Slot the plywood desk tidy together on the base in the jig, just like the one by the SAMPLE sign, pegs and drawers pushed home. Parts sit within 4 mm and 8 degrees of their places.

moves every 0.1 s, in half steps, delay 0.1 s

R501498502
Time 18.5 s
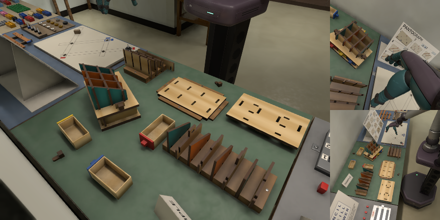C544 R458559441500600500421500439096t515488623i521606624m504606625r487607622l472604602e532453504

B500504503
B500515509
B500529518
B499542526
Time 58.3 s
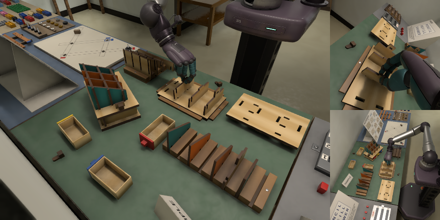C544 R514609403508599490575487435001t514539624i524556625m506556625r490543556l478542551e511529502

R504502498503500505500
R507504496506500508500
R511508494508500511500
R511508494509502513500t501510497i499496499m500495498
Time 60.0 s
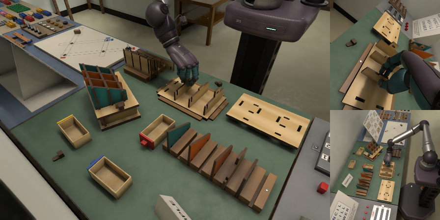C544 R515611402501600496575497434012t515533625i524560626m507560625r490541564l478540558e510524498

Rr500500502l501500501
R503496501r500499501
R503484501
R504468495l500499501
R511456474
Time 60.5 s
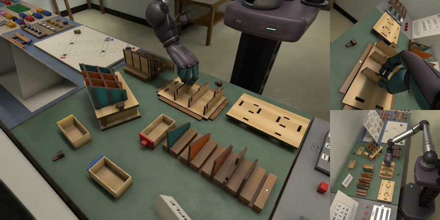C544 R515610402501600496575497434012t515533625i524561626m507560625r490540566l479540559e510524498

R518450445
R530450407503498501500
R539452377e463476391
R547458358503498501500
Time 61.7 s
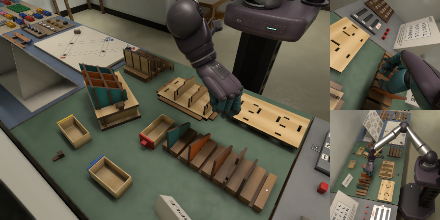C544 R533594343500600499577499436012t515533625i524561626m507560625r490540566l479539560e502516446

R544510368501498502500
R534518401
R524524433
R514518466
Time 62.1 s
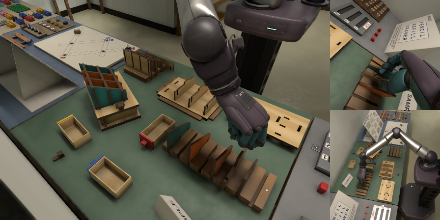C544 R540596323500600500577500437012t515533625i524561626m507560625r490540566l479539560e508520424

R506510486
hold
hold
hold
hold
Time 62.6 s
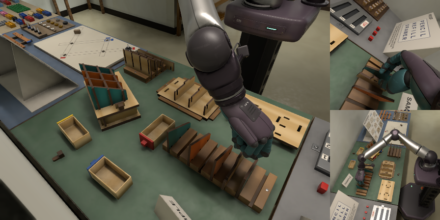C544 R541598320500600500577500437012t515533625i524561626m507560625r490540566l479539560e509522419

hold
R499498503
R498498505
hold
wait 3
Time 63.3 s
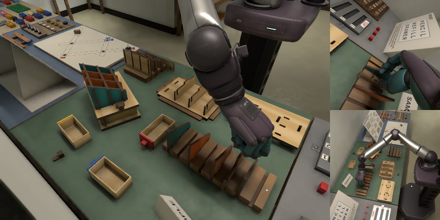C544 R541598320500600500577500437012t515533625i524561626m507560625r490540566l479539560e509522420

R501514502
R501530502499500498500
R501540502
R500540500
R501528502500500500500
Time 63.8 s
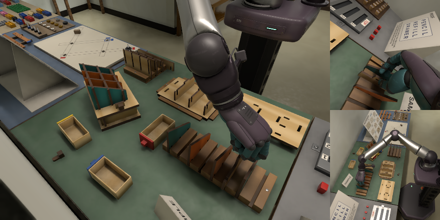C544 R541601320500600500577500437012t515533625i524561626m507560625r490540566l479539560e509524419

hold
hold
Rt500506500i500493500m500496501
hold
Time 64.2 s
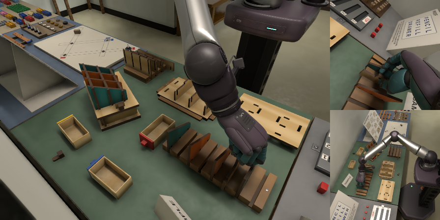C544 R541605320500600500577500437012t515533625i524561626m507560625r490540566l479539560e509526419

Rt500506500i500492499m500495500
Rt500502500i500497499m500494500
Rt501503499i499497499m500498499
Rt501511496i498494498m499497498r500500499l500500499
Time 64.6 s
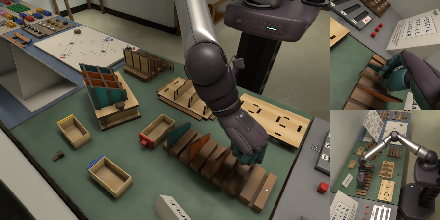C544 R541605320500600500577500437003t515537625i525555626m507555626r490540566l479539560e509526419

R499500503t502519493i498491497m499494496r500500497l501500497
Rt503522491i497488495m499491495
Rr500500497l501501497
Rr500500497l501500497
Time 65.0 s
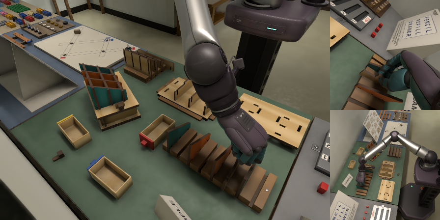C544 R541605320500600500577500437001t515539624i524554626m506555625r490540563l479539557e509526419

R501498502t502520492r500500497l500500498
Rr500500497l500500498
hold
Rr500501497l500501498
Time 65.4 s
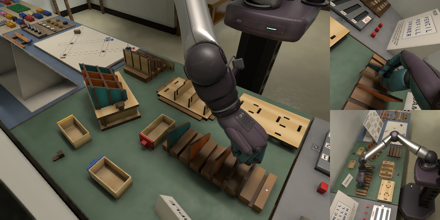C544 R541605320500600500577500437001t515539624i524554626m506555625r491540560l479539554e509526419

hold
R501496502
R501480502r499501499l500501499e499498503
R501460502
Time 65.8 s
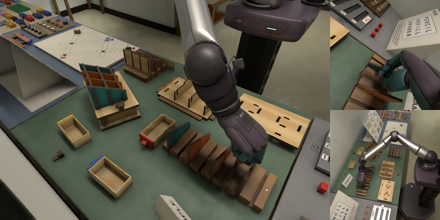C544 R541605320500600500577500437001t515539624i524554626m506555625r491541557l479540552e509526419

R499430503
R499406503r500501499l500501499
R501390502
R501386502
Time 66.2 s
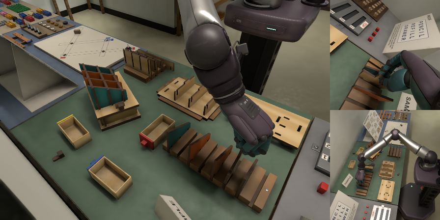C544 R541594320500600500577500437001t514539624i524554626m506555625r490542556l478542551e509522420

R501402502
R499422503e506470506
R499452503
hold
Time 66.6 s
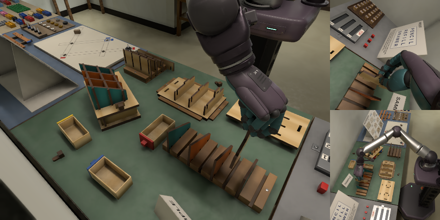C544 R541579320500600500577500437001t514539624i524554626m506555625r490542556l478542551e511513422

hold
hold
hold
B500499500
B496492500
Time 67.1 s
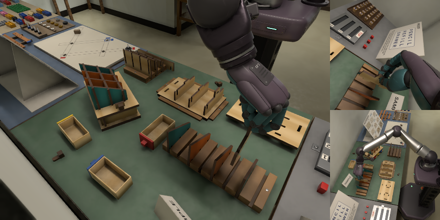C544 R541578320500600500577500437001t514539624i524554626m506555625r490542556l478542551e511512422

B489480500
B482467500
B476457499
B473450499
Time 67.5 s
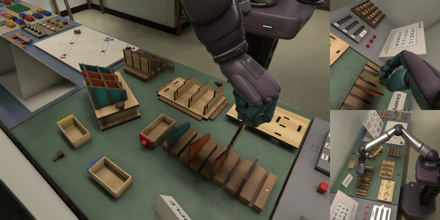C544 R538578328500600500577500437001t514539624i524554626m506555625r490542556l478542551e507512430

B472449500
B474452500
B478460499
B485471499
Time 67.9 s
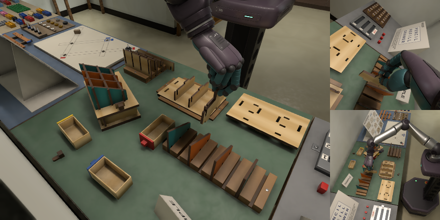C544 R528577351500600500577500437001t514539624i524554626m506555625r490542556l478542551e498512453

B492485500
hold
hold
hold
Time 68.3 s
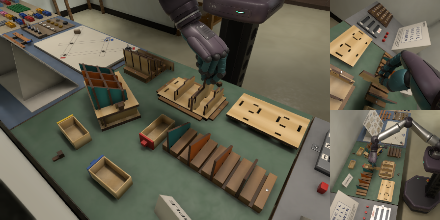C544 R524577359500600500577499436001t514539624i524554626m506555625r490542556l478542551e495513461

hold
hold
hold
hold
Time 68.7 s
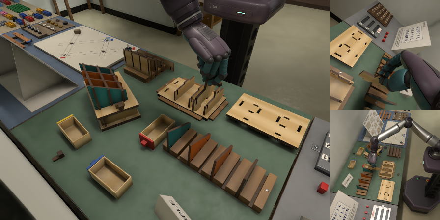C544 R525578359500600500577500436001t514539624i524554626m506555625r490542556l478542551e495512461

R493496517499500498500
R486494537496500497500
R470498568494500492500
R458504597490500489500
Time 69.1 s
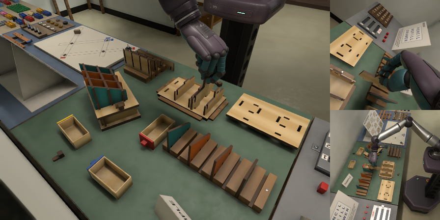C544 R524577362501600499577498436001t514539624i524554626m506555625r490542556l478542551e494512463

R447516623488500486500
R440526640487500484500e456544652
R438536648487500484500e463560662
R436544649488498481500
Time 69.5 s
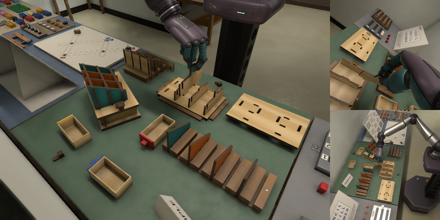C544 R517579377507600493577490437001t514539624i524554626m506555625r490542556l478542551e487515482

R437554646489498483500
R440564640489500483500
R448574625488500486500
R458578604492500489500
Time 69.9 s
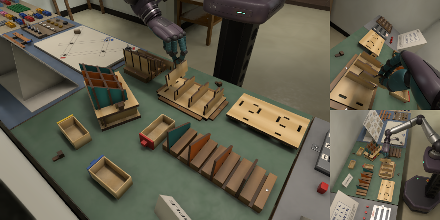C544 R505589403517597486575478438001t514539624i524554626m506555625r490542556l478542551e484526508

R472574571494498492500
R484560542
R493540522
hold
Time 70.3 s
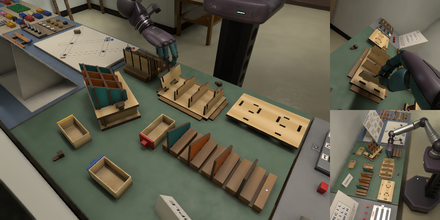C544 R501600414522596482574472440001t514539624i524554626m506555625r490542556l478542551e486537520

hold
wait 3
R502498499
R504498498
R503498496
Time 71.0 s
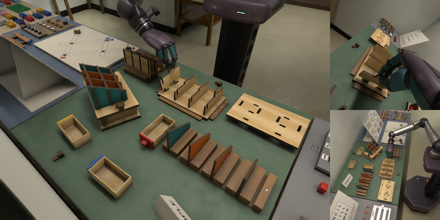C544 R500602415522596482575472440001t514539624i524554626m506555625r490542556l478542551e486538521

hold
hold
hold
R503504501501508497500
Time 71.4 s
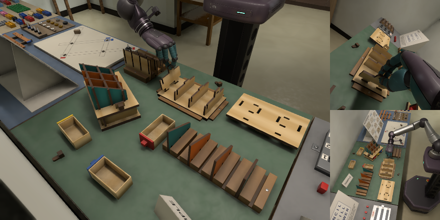C544 R501602414522596482575472440001t514539624i524554626m506555625r490542556l478542551e486538520

R503510501503512496500
R504512503503512496500
R503512501e500508504
R501508497502504499500e499508498
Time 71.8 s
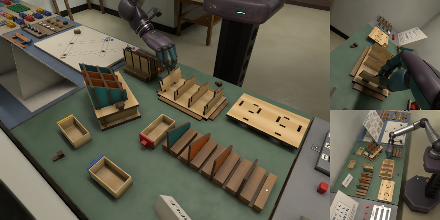C544 R501603414522596482571471436001t514539624i524554626m506555625r490542556l478542551e486538521

R498504496
R497500495
R496500497
R498500501
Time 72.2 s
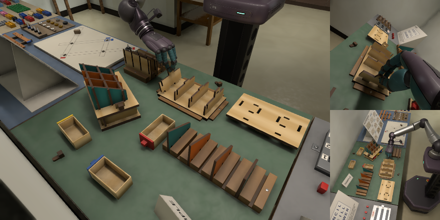C544 R500604414523596483570472435000t514539624i524554626m506555625r490542556l478542551e486539521

R499502507
R495502512
R493502513501500502500
R498500505504500507500
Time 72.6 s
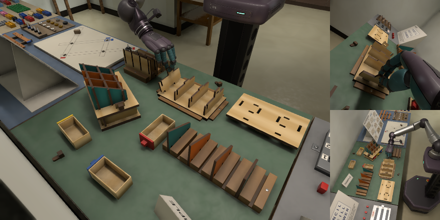C544 R500604415522596483570472434001t514539624i524554626m506555625r490542556l478542551e486539521

R510498497509500513500
R524498485517500523500
R531498477521500527500
R526498482518500522500
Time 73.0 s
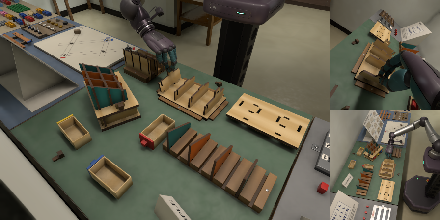C544 R501604414515598488572481433001t514539624i524554626m506555625r490542556l478542551e486535520

hold
R507498496
hold
hold
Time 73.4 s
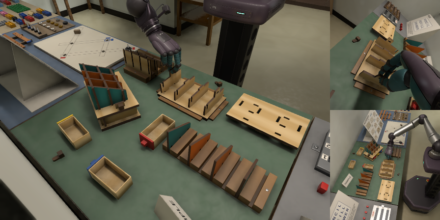C544 R503604412508600494573490432001t514539624i524554626m506555625r490542556l478542551e486526514

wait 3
R504500503
hold
hold
R501500502
